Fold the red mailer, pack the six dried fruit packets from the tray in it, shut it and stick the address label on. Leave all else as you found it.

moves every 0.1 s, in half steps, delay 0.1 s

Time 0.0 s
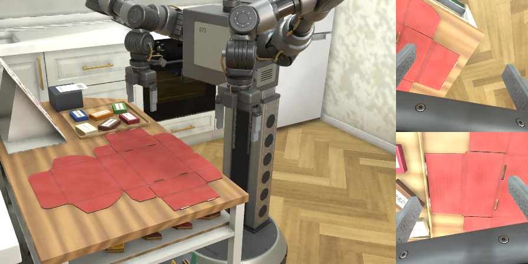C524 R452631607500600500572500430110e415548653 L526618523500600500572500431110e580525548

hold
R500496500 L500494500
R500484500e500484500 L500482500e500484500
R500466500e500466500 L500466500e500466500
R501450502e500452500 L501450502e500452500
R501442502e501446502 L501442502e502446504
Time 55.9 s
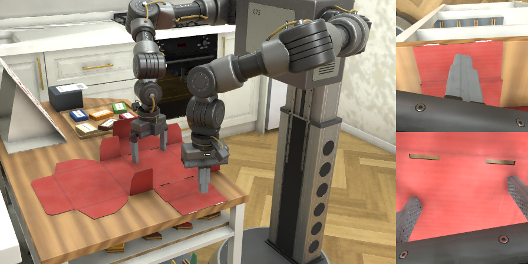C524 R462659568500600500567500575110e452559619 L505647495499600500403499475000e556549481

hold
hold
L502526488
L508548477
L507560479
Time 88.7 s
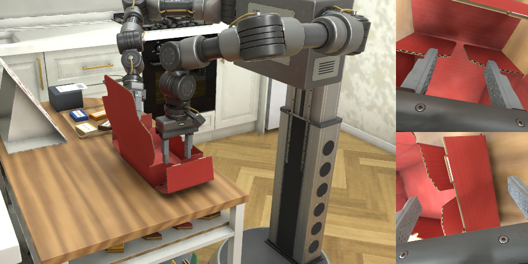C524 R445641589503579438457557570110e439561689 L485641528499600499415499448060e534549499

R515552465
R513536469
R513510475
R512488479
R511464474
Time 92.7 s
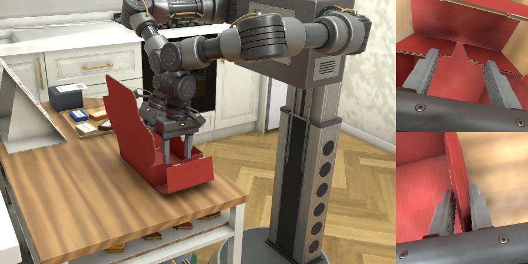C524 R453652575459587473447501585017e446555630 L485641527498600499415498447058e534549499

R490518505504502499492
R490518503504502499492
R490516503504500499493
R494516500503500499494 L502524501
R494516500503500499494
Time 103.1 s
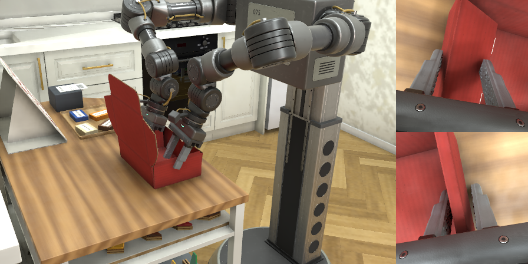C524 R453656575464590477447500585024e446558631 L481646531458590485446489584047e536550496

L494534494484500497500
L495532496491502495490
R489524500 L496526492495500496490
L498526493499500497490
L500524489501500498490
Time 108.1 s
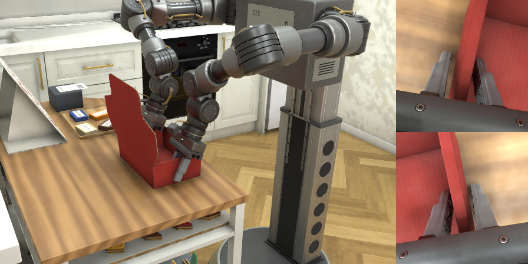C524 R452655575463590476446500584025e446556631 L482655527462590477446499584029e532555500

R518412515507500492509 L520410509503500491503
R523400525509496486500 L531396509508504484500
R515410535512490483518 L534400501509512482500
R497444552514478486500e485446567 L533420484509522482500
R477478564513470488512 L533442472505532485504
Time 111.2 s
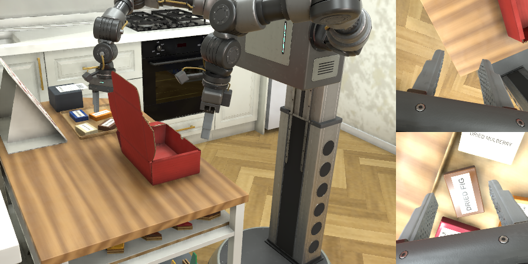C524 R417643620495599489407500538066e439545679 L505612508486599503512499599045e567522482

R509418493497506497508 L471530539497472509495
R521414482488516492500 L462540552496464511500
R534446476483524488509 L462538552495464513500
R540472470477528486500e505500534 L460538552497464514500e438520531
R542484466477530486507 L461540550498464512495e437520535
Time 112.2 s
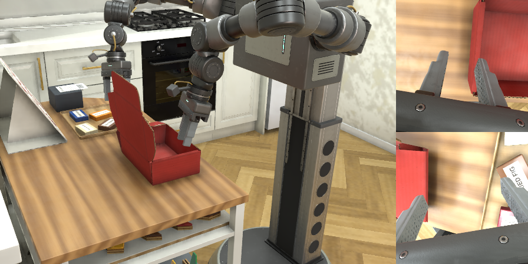C524 R431627609503593463428527564093e441542692 L489628529472595487461501592035e541533496

R540490465476530485506 L473570510495488515500
R541494462476530485500 L480572497493496513500
R543498458477528486504 L484566490493498513500
R544514454481524487500 L488558492494500511500
R541530449484518490500 L490550492495500509495e492542504
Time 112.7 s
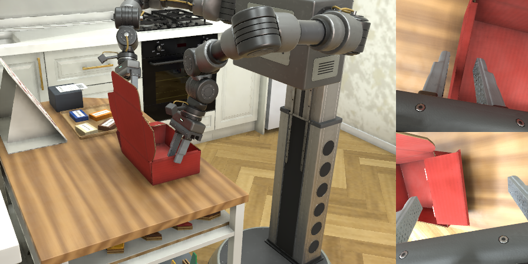C524 R441625600502583445450549572110e442549698 L482645532464591479450500587031e531547502

R534540453489510494500e489530464 L493544495497500508500e492534504
R524536462e490522462 L495536496499500504493
R514524479 L499530497
L500522500
L500514500499500502500
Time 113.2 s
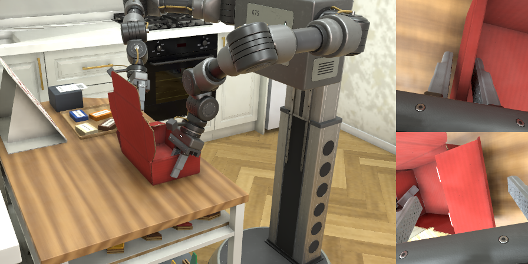C524 R448632590501579439459556572110e440556691 L480655531460588477450500587024e530555503

hold
hold
hold
hold
hold
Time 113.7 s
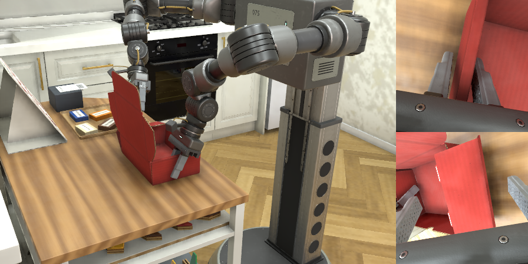C524 R448633590501579438459556572110e440556691 L480655531460589478450500587024e530555503

hold
R496500499
hold
hold
R499500497
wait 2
R509520482
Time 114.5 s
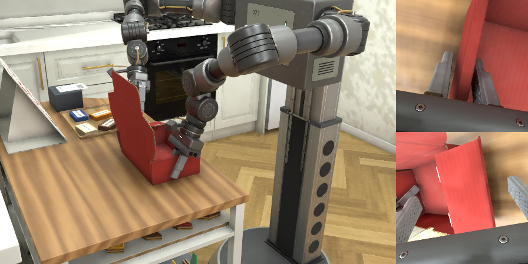C524 R448633590501579438459556572110e440556690 L480655531460589478450500587024e530556503

R518538466
R520544461
R516530466
R514512471
R516496474
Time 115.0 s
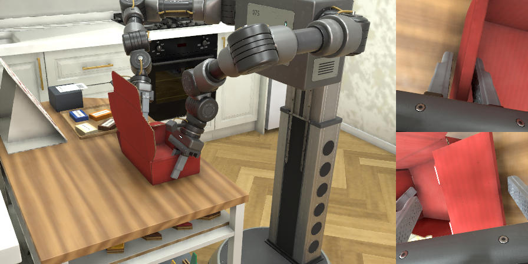C524 R452640583501579439459556572110e438561683 L480655531460589478450500587024e530555503

R512490477
R510492478500500500492
R510492478
R513490475500500500478
R512492477
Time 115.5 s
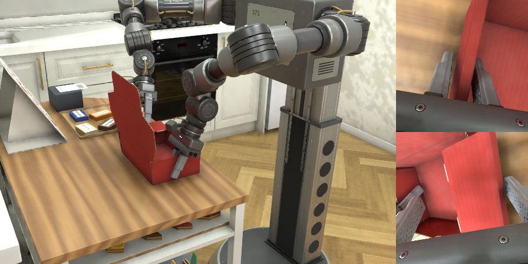C524 R455638578501579439459556572095e438561677 L480655531460589477450500587024e530556503

R509498482500500500482
R502506494
R499510502501500498477
R498514506
R501512504500498500492
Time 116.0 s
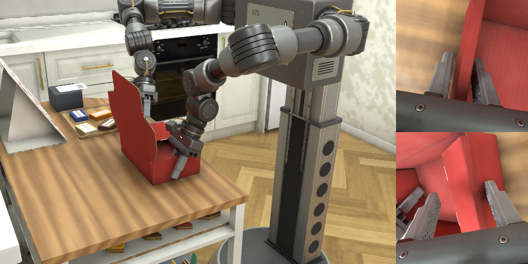C524 R455638577500580440459555573053e437560674 L481655531460589478451500587024e531555502

R502514501510500508500e499488474
R505514498521502518500e499468432
R504514495529504525500
R504518495531504526500
R502522494529504527500
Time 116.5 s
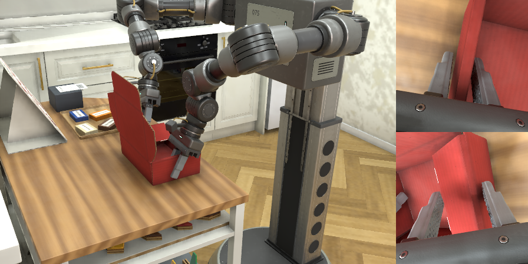C524 R455641577488587452454538580050e438556664 L480655531460589478451500587024e531556502

R499526496526504528497
R498528495523504530500
R497532497522502529494
R497534497519502524500
R495536496515502518490 L499512497
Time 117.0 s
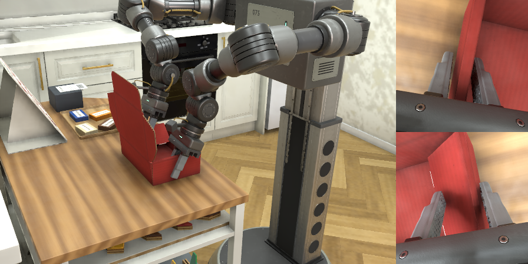C524 R455647577465589471450509586044e443552638 L480655531460589478450500587024e530556503

R494530500511500512492
R495528502508500507490
R492522506507500505489
R488516511506500502490
R491508514502500501466e497498508
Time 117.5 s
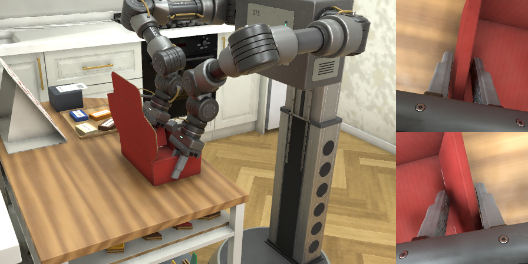C524 R453653578458588479450497587028e448555627 L481655531460589478450500587024e530556503

R492508512
R493506508496502499500 L496510499
R497506503
R496506501500502500500
R496506501500502500500
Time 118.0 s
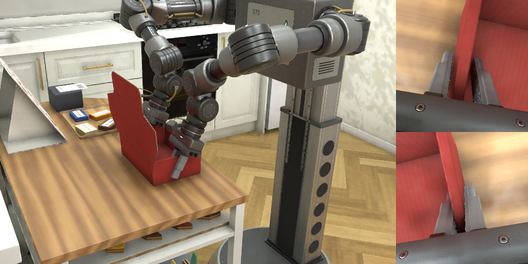C524 R453653580459588476450500586008e446555631 L481655531460589478451500587024e530555503

hold
L496512499497500503500
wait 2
R496506501500502500508 L499518496
L500522494
L502524494
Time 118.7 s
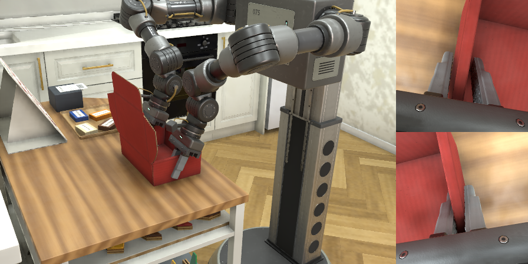C524 R453653580459588476449500586008e446555631 L481655531461589478451500587024e530556503

L500522494496498505500
R496508501 L500522494
R496510501
R496516501
R496524501
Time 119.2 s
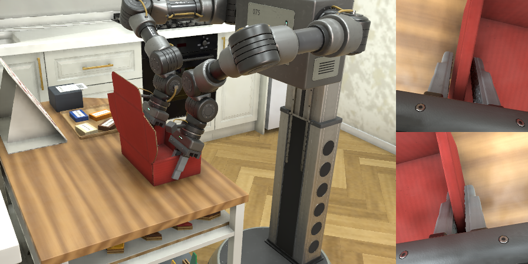C524 R453653580459588476450500586009e446555631 L481656531462590479450500587024e531556502

R496530501
R496534501503502499508
R496538501 L498522495
R494538500 L498524495
R494538500 L498528495
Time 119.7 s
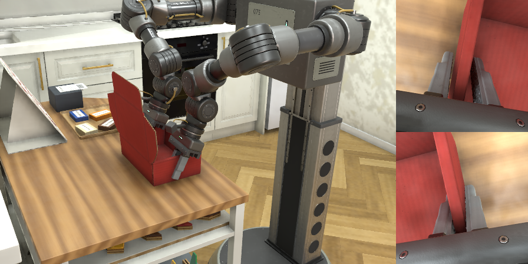C524 R453655580461589477450500586010e446557631 L481656531462590478450500587024e531556502

R492538499 L498530495
R490538499 L498532493
R490538499 L498532493
hold
R491538497495502509515
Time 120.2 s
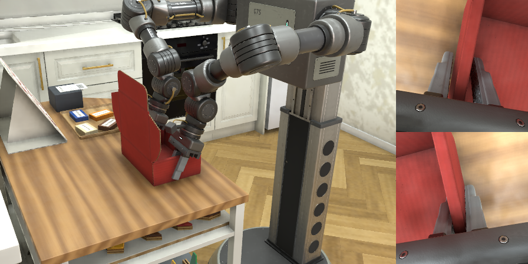C524 R453656580463590479450500586010e445558632 L481656531463591479450500587024e531556502

hold
hold
hold
hold
hold
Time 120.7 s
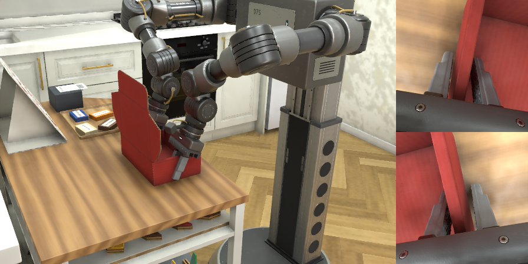C524 R454657580465591479450501586025e445558632 L481656531464591479450500587024e531556502

R486534497
R486536497
R486538497
hold
hold
hold
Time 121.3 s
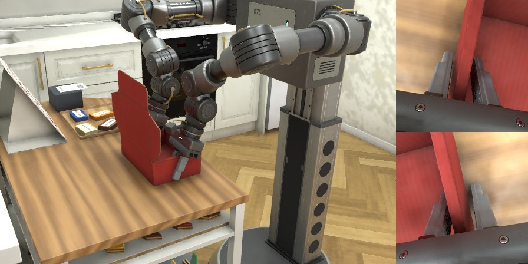C524 R454657580465591479450501586025e445558633 L481656531464591479450500587024e531556502

R486516497 L496514492
R486498497495502515504 L496496492492500512505
R487484495 L494484494
R491470497493502513506 L497470497494502511507
R505442504499500502500e503450497 L509440505500502500500
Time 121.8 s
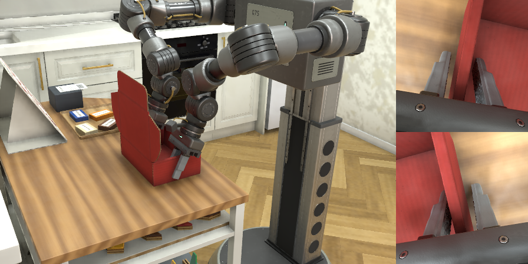C524 R452655580462590478450500587031e445557632 L481654530461589477450500586031e531555502

R519414513505500491509e503418510 L521412512506502489503
R521402524510496484500e498412531 L528396510508506484500
R517410536512490483517e493422549 L532400499509512482500
R502442549514478486500 L531420484506522483500
R486476559513468488512 L532440469505530485504
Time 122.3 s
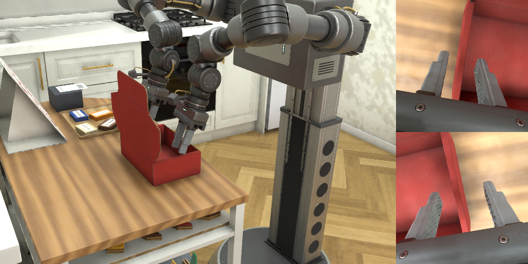C524 R456635585470594482446499584057e445540637 L487633531469594484455501589034e535539500

R463502568512464489500 L533454461505536485500
R444512567510464491500 L532460458503538486500
R427520568510466491500 L532462458502538488500e561468464
R417524566510468491500 L532460458502538488504
R413526565509468493500e493518580 L532460456504536489500
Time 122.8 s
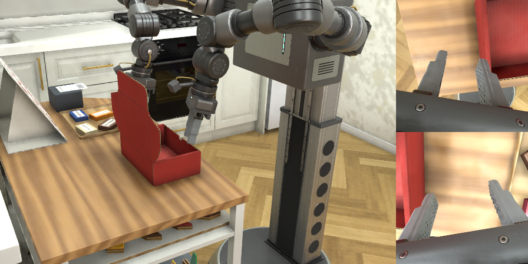C524 R444636601483597484424498565066e439540661 L494622522476597495485502599042e550529489

R412526562506470494500e498514567 L530462458504536489500
R413526560506470494500 L532462456502538488500
R416524557506472494500 L531464460502536488500
R429520551506476494500 L520474473503524492500
R443518541506480496500 L508490488501510496503
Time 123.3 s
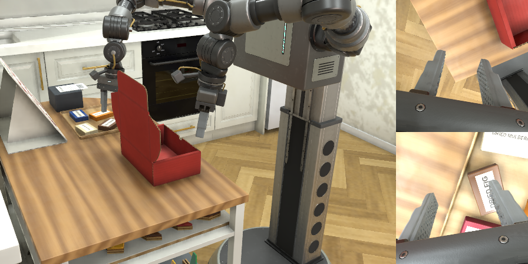C524 R423642616493599488410499544066e439544677 L502612512485599503515499599042e563523484

R467510522
hold
hold
L502502501
hold
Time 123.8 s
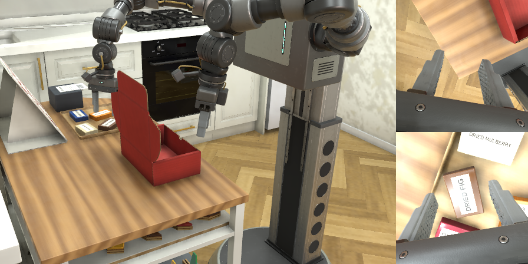C524 R417643620495599489408500538066e439545679 L502611511486599504517499598045e565522484

hold
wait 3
R502500501
hold
hold
hold
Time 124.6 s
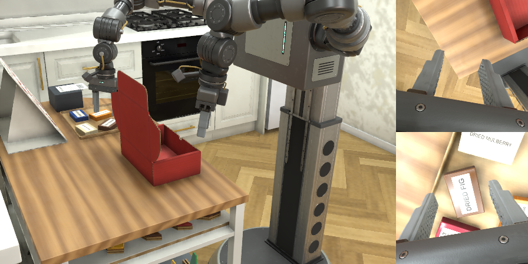C524 R417643620495599489408500538066e439545679 L502612511486599504517499598045e565522484

R506526513500498500500
R510548525500496500500
R512560527
R505550515e498542512
R504540508e499538504
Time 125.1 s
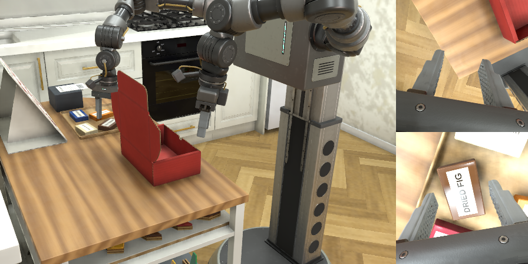C524 R419652624496599489407500536066e438549681 L502612511486599504517499598045e565522484

R501530503
R500518500
hold
hold
R502500501500500500460
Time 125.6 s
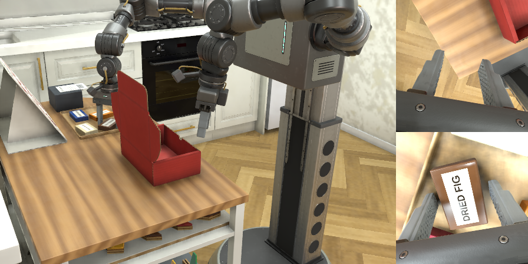C524 R419657624495599489407500537066e438555681 L502612511486599504517499598045e565522484

R502500501500500500460
R500500500500500500460
R500498500500500500460
R500498500500500500490
R500498500500500500490
R500500500500500500490
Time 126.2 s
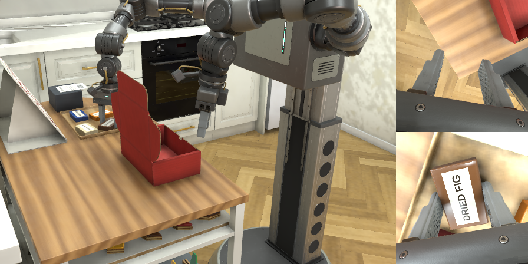C524 R419657625496599489407500537049e438555681 L502612511486599504517499598045e565522484

hold
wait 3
R506458496500504500500
R515420488500510500500
R537412467500518500500
R561436447500524500500
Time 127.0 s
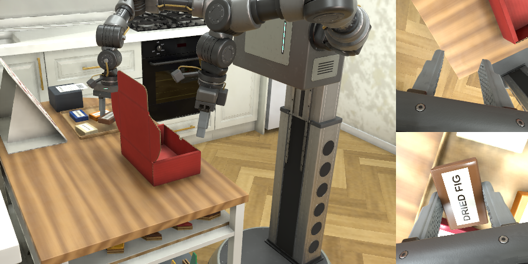C524 R421648623495599489409500541049e438551683 L502612511486599504517499598045e564522484

R576456434502526501500
R580466429500526500500e499478430
R581472427500526500500e501476424
R583472428501526498500e504478417
R583474428501526498500e509482410
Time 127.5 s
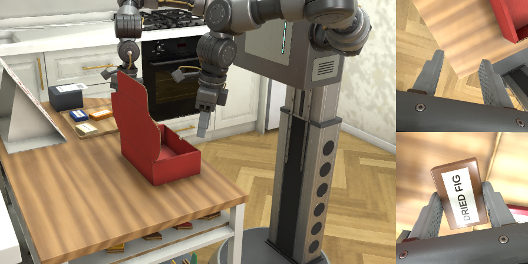C524 R439638607492599491420499560049e438544670 L502612511486599504517499598045e565522484

R579476426500526500500e512486407
R576484419500524500500e519488399
R569488412500522500500e525492392
R561496407500520500500e532498391
R557500404500518500500e538500393
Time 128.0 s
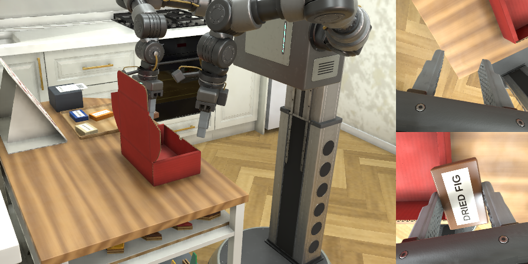C524 R457633587491599493434499575049e442541646 L502612511486599504517499598045e564522484

R554502400498516499500e543504396
R554502400498516499500e554490396
R554504402498516499500e562492397
R551506404499514502500e567500401
R553516404499512502500
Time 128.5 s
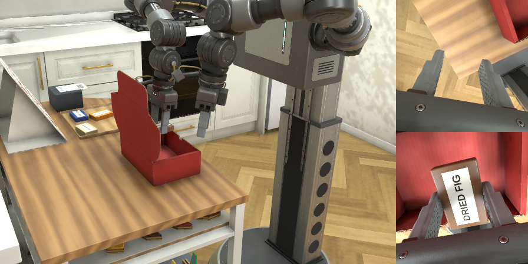C524 R471634563490599494445500584049e454540620 L502612511486599504517499598045e564522484

R550524412500508500500
R531520443498504499500
R512508477
hold
hold
